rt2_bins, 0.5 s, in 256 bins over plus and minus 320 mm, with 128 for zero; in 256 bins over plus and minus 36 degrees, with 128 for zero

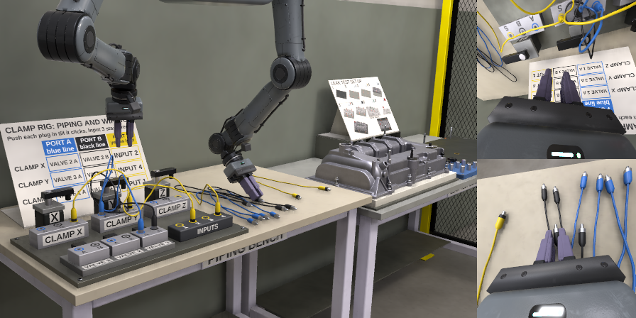R 105 -239 25, -69 -18 -70, -25 97 0, 12. L 184 174 226, 21 -7 -97, 31 95 0, 21. Base. Camera -1243 828 537, 78 -58 -22, -59 -81 2

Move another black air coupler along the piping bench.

0 128 128 127 128 128 126 254 128 128 128 128 128 128 198 128 128 128
